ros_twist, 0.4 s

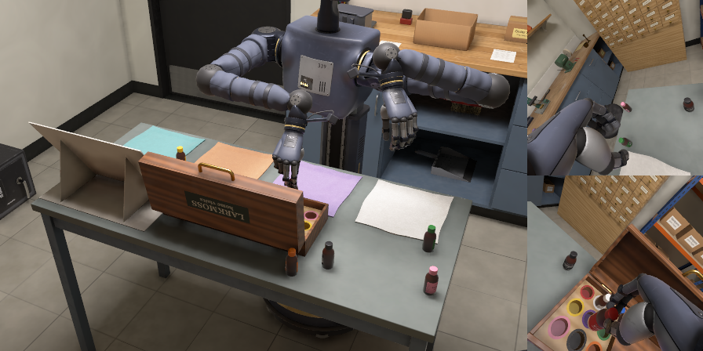R 479 148 975, 0 -1 -100, 96 28 0, 13, tips 15 32 124, 24 59 126, 6 60 125, -10 43 56, -22 42 51. L 360 378 1122, 0 0 -100, -65 -76 0, 36, tips 15 -22 125, 21 -73 125, 4 -73 125, -13 -73 122, -28 -74 110. Base. Camera 1613 859 1885, -67 -49 -56, -58 82 -1

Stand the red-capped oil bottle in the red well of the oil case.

right_twist: {linear: {x: 0.092, y: 0.106, z: -0.017}, angular: {x: 0.00, y: 0.01, z: 0.07}}
right_gripper: {position: 0.000}
right_thumb: {thumb_x: 0.000, thumb_y: 0.000, thumb_z: 0.000}
right_index: {index_x: 0.000, index_y: 0.000, index_z: 0.000}
right_middle: {middle_x: 0.000, middle_y: 0.000, middle_z: 0.000}
right_ring: {ring_x: 0.000, ring_y: 0.000, ring_z: 0.000}
right_little: {little_x: 0.000, little_y: 0.000, little_z: 0.000}
left_twist: {linear: {x: 0.000, y: 0.000, z: 0.000}, angular: {x: 0.00, y: 0.00, z: 0.00}}
left_gripper: {position: 0.036}
left_thumb: {thumb_x: 0.000, thumb_y: 0.000, thumb_z: 0.000}
left_index: {index_x: 0.000, index_y: 0.000, index_z: 0.000}
left_middle: {middle_x: 0.000, middle_y: 0.000, middle_z: 0.000}
left_ring: {ring_x: 0.000, ring_y: 0.000, ring_z: 0.000}
left_little: {little_x: 0.000, little_y: 0.000, little_z: 0.000}
cmd_vel: {linear: {x: 0.000, y: 0.000}, angular: {z: 0.000}}
